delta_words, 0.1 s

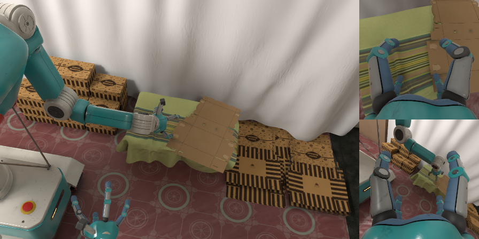R -153 817 357, -17 15 97, 93 35 11, 126, tips 0 -73 123, 72 0 123, 0 72 123, -72 0 123. L 18 1017 800, 41 69 59, 82 -56 9, 110, tips 0 58 123, 57 0 123, 0 -66 121, -57 0 123. Camera 1263, 6 78 63, 100 -7 0

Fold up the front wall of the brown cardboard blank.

R right 0 tipaway 0 L left 22 up 14 away 5 tipnear 2 tipright 4 close 5t500500500i500500500m500507502r499500500
